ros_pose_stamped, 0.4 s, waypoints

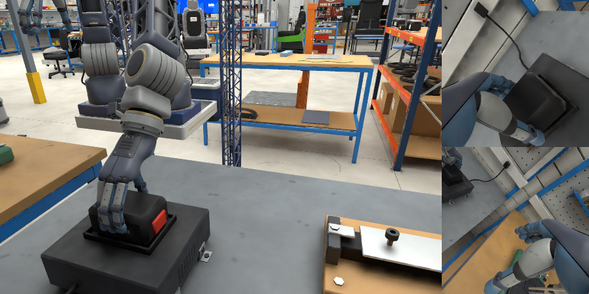R 538 34 363, 0 0 -100, 100 0 0, 81, tips 13 -10 103, 18 89 104, 3 90 105, -11 90 102. L 790 366 114, 0 0 -100, -100 0 0, 76, tips 12 7 104, 18 -83 106, 3 -82 105, -11 -83 102. Camera 1099 637 386, -86 -31 -41, -33 95 -2
right_pose: {position: {x: 0.5376, y: 0.0340, z: 0.3627}, orientation: {x: -0.707, y: -0.708, z: 0.001, w: 0.001}}
right_gripper: {position: 0.0806}
right_thumb: {thumb_x: 0.0125, thumb_y: -0.0103, thumb_z: 0.1033}
right_index: {index_x: 0.0178, index_y: 0.0890, index_z: 0.1043}
right_middle: {middle_x: 0.0033, middle_y: 0.0896, middle_z: 0.1053}
right_ring: {ring_x: -0.0106, ring_y: 0.0899, ring_z: 0.1022}
left_pose: {position: {x: 0.7899, y: 0.3664, z: 0.1135}, orientation: {x: 0.706, y: -0.708, z: 0.003, w: 0.000}}
left_gripper: {position: 0.0765}
left_thumb: {thumb_x: 0.0120, thumb_y: 0.0066, thumb_z: 0.1041}
left_index: {index_x: 0.0176, index_y: -0.0827, index_z: 0.1056}
left_middle: {middle_x: 0.0033, middle_y: -0.0822, middle_z: 0.1052}
left_ring: {ring_x: -0.0107, ring_y: -0.0825, ring_z: 0.1019}

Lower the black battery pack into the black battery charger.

right_pose: {position: {x: 0.5374, y: 0.0337, z: 0.3627}, orientation: {x: -0.707, y: -0.707, z: 0.001, w: 0.001}}
left_pose: {position: {x: 0.7859, y: 0.3665, z: 0.1494}, orientation: {x: 0.706, y: -0.708, z: 0.002, w: 0.001}}
left_gripper: {position: 0.0806}
left_thumb: {thumb_x: 0.0123, thumb_y: 0.0104, thumb_z: 0.1028}
left_index: {index_x: 0.0175, index_y: -0.0899, index_z: 0.1041}
left_middle: {middle_x: 0.0033, middle_y: -0.0910, middle_z: 0.1051}
left_ring: {ring_x: -0.0107, ring_y: -0.0900, ring_z: 0.1019}
